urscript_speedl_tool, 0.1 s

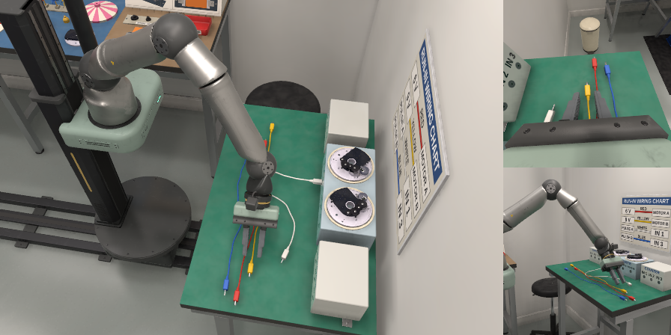R 7 996 495, -9 72 -69, -99 0 14, 27. Camera 1042, 0 79 61, 100 0 0

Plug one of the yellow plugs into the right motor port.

speedl(in_tool([0.000, -0.002, 0.037, 0.00, 0.00, 0.00]), a=5)
rq_move(193)
